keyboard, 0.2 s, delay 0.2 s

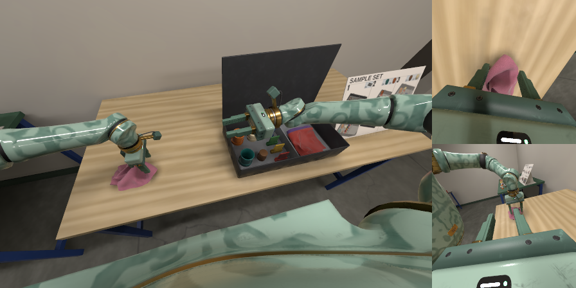R 37 332 291, -97 9 -21, -21 1 98, 40. L -280 524 273, 0 100 0, 22 0 -98, 62. Base. Head -14 55. Camera 603, 0 82 57, 100 0 0

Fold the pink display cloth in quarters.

L> d1 f13
